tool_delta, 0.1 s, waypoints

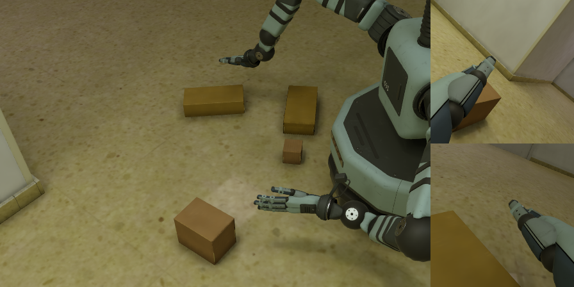R -33 1041 1548, -47 88 -11, -37 -8 93, 25, tips 46 87 62, 22 120 81, 4 129 85, -15 122 82. L 102 960 910, -40 8 91, 91 -3 40, 25, tips 47 -87 62, 22 -120 81, 4 -129 85, -15 -122 82. Camera 1176, -5 66 75, 100 8 0

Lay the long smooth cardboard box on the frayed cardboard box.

R489499522492506523501t500500500i500500500m500500500r500500500 L501500500500500500499i500500500m499501500r500500500
